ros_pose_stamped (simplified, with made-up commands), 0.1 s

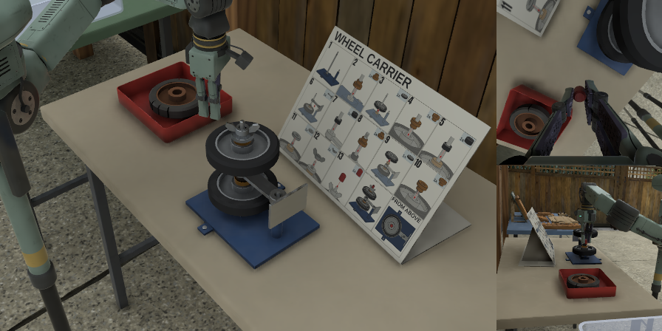R 479 -328 158, 0 0 -100, -99 -16 0, 18. Base. Camera -391 -926 915, 65 38 -66, 51 -86 0
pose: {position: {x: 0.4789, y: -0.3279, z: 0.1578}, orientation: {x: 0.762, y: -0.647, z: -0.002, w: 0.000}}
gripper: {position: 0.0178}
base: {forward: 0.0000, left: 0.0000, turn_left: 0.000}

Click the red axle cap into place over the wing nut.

pose: {position: {x: 0.4674, y: -0.3439, z: 0.2058}, orientation: {x: 0.773, y: -0.634, z: -0.002, w: 0.000}}
gripper: {position: 0.0000}
base: {forward: -0.0001, left: 0.0001, turn_left: 0.000}
